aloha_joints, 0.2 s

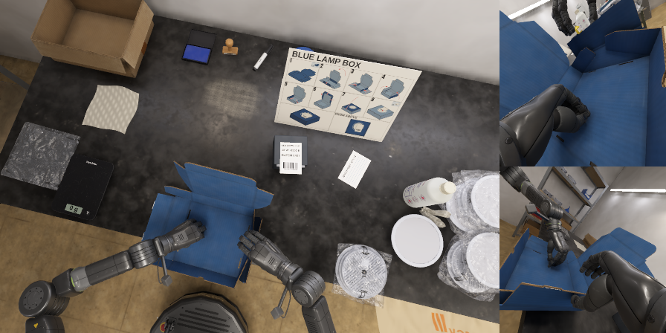R joints 64 46 -43 92 104 -56 -39, 568 -137 135, 20 44 -88, 36 80 48, 50, tips 15 14 125, 21 79 125, 4 79 125, -13 80 122, -27 81 109. L joints 74 37 -75 96 65 -42 9, 570 44 16, 15 -18 -97, -62 75 -24, 0, tips 13 -48 122, 22 -51 126, 4 -50 124, -13 -51 121, -28 -52 109. Torso joints 205. Base. Camera 601 -127 1113, 22 5 -97, 22 -98 0
[1.298, 0.653, -1.312, 1.675, 1.134, -0.726, 0.151, 0.00, 0.013, -0.048, 0.122, 0.022, -0.051, 0.126, 0.004, -0.050, 0.124, -0.013, -0.051, 0.121, -0.028, -0.052, 0.109, 1.112, 0.797, -0.746, 1.606, 1.814, -0.971, -0.682, 0.52, 0.015, 0.014, 0.125, 0.021, 0.079, 0.125, 0.004, 0.079, 0.125, -0.013, 0.080, 0.122, -0.027, 0.081, 0.109, 0.205, 0.000, 0.000, 0.000]

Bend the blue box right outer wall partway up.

[1.290, 0.649, -1.321, 1.668, 1.135, -0.728, 0.146, 0.01, 0.017, -0.061, 0.116, 0.020, -0.039, 0.121, 0.004, -0.045, 0.122, -0.013, -0.051, 0.121, -0.028, -0.052, 0.109, 1.239, 0.698, -0.843, 1.538, 1.777, -1.068, -0.650, 0.48, 0.015, 0.017, 0.124, 0.021, 0.079, 0.125, 0.004, 0.079, 0.125, -0.013, 0.080, 0.122, -0.027, 0.081, 0.109, 0.204, 0.000, 0.000, 0.000]
